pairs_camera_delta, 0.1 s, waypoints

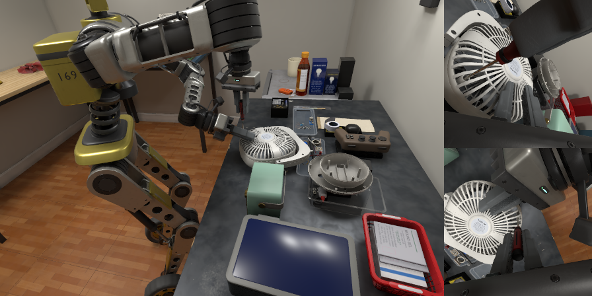R 66 -127 800, 10 81 57, -88 -19 43, 14. L 91 -37 790, 94 33 8, 12 -12 -99, 15. Base. Camera 1271, -8 -82 -57

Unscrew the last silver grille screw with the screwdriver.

R: position x=-1 y=-19 z=-13 rotation rx=-0.1 ry=-0.3 rz=+0.4 grip=-14 | L: position x=+0 y=+4 z=+5 rotation rx=+0.3 ry=-0.5 rz=+0.8 grip=+1 | base forward=+0 left=+0 turn_left=+0.0
